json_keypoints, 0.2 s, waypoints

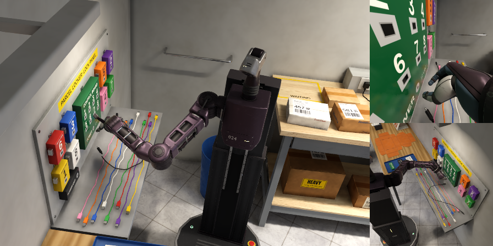R 137 -654 1031, 0 -65 -76, -100 -1 1, 10, tips 12 24 105, 13 55 105, 6 37 59, -8 34 53, -18 33 48. Base. Camera 1429 54 2152, -79 -18 -59, -28 96 8
{"arm": {"points": [137.2, -575.6, 1121.9, 151.8, -653.6, 1030.7, 122.0, -653.8, 1031.0], "thumb": [12.4, 23.6, 104.6], "index": [12.6, 54.7, 105.2], "middle": [5.5, 37.3, 59.1], "ring": [-8.0, 34.0, 53.4], "little": [-17.6, 33.1, 48.5]}, "base": [0.0, 0.0, 0.000]}

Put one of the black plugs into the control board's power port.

{"arm": {"points": [137.9, -562.8, 1120.2, 153.0, -641.9, 1029.7, 119.9, -641.4, 1029.8], "thumb": [13.2, 21.2, 104.6], "index": [12.6, 57.8, 104.9], "middle": [5.5, 37.1, 60.7], "ring": [-8.0, 34.0, 54.7], "little": [-17.3, 33.1, 49.1]}, "base": [0.0, 0.1, 0.000]}
